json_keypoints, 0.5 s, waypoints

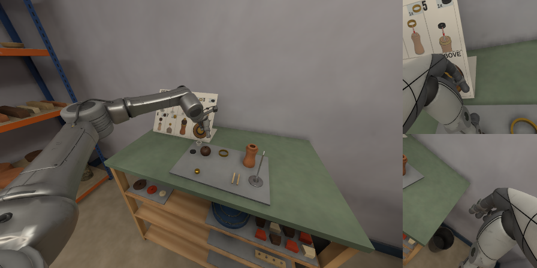R 375 -419 341, 0 0 -100, 100 0 0, 104, tips 9 -10 133, 25 112 135, 7 113 135, -11 113 131. L 753 162 103, 9 -32 -94, -96 -30 0, 25, tips 15 -21 123, 17 -77 123, 6 -47 80, -11 -43 71. Base. Head 17 30. Camera 141 25 461, 83 25 -50, 28 -96 0
{"right": {"points": [374.8, -419.8, 460.6, 312.8, -419.5, 340.7, 436.5, -419.3, 340.5], "thumb": [8.8, -9.9, 133.1], "index": [24.9, 112.2, 134.9], "middle": [6.5, 112.7, 135.4], "ring": [-11.4, 113.1, 131.4]}, "left": {"points": [742.1, 199.8, 216.6, 731.9, 155.1, 103.4, 775.0, 168.4, 103.2], "thumb": [14.7, -20.7, 122.9], "index": [17.1, -77.0, 122.7], "middle": [6.3, -47.0, 79.6], "ring": [-11.0, -43.4, 71.0]}, "base": [0.0, 0.0, 0.000], "head": [0.289, 0.519]}

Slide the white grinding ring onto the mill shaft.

{"right": {"points": [374.7, -419.0, 460.8, 312.7, -418.9, 340.9, 436.4, -418.8, 340.7]}, "left": {"points": [750.9, 271.4, 153.5, 747.1, 217.5, 43.9, 790.2, 233.9, 44.0], "thumb": [14.7, -21.6, 121.9], "index": [16.7, -80.7, 123.4], "middle": [6.3, -47.0, 80.6], "ring": [-10.0, -43.4, 71.5]}, "base": [0.0, 0.1, 0.000]}
